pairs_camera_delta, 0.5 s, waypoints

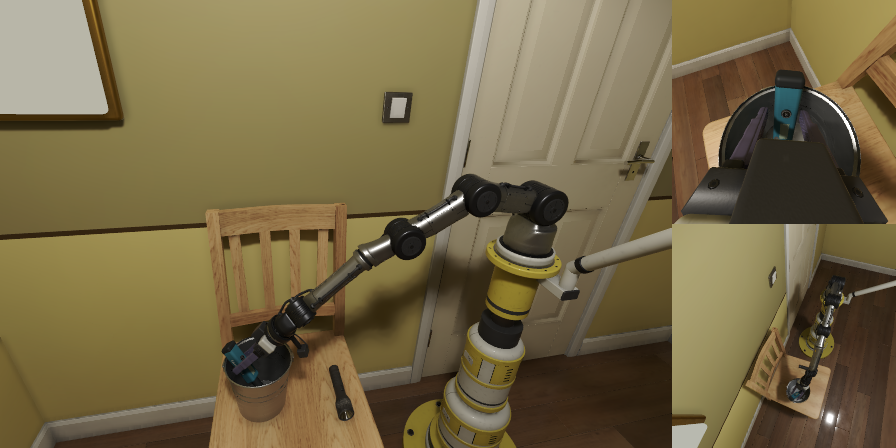R -240 356 890, -66 64 39, 22 -34 92, 47. Camera 1320, 3 -90 -44

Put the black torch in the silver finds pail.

position x=+48 y=-93 z=-44 rotation rx=-8.5 ry=+6.2 rz=-3.1
